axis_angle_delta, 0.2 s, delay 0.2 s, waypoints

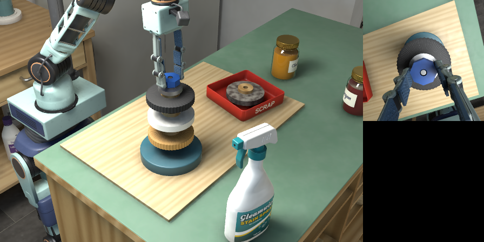R 575 -11 269, 9 -2 -100, -9 -100 2, 46. Base. Camera 1220 -732 842, -52 62 -59, 76 65 0

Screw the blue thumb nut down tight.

position: -0.1 -0.1 0.0; rotation: 0.52 0.25 0.82 0.5; gripper: 6.0
base: 0.0 0.0 0.0
